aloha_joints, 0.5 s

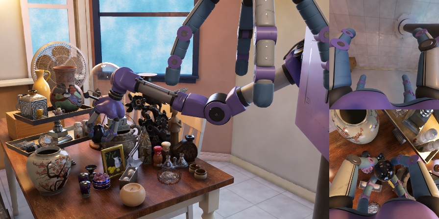R joints 49 15 59 43 -99 144, 833 -425 209, 44 -3 -90, -48 -85 -20, 59, tips 0 -39 179, 40 0 179, 0 40 179, -40 0 179. L joints 24 145 123 -65 104 -104, 329 364 593, 0 0 -100, 0 -100 0, 195, tips 0 110 179, 110 0 179, 0 -110 179, -110 0 179. Camera 393 825 666, 12 -96 -26, -99 -12 0
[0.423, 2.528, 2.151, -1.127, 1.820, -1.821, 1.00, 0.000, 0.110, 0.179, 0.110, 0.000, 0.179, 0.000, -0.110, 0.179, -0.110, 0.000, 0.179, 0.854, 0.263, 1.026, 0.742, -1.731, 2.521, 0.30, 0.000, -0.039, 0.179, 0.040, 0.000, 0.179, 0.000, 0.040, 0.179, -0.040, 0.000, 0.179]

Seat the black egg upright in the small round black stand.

[0.423, 2.526, 2.151, -1.128, 1.821, -1.820, 1.00, 0.000, 0.110, 0.179, 0.110, 0.000, 0.179, 0.000, -0.110, 0.179, -0.110, 0.000, 0.179, 0.986, 0.202, 0.629, 0.523, -1.390, 2.396, 0.22, 0.000, -0.027, 0.174, 0.022, 0.000, 0.172, 0.000, 0.022, 0.171, -0.021, 0.000, 0.171]
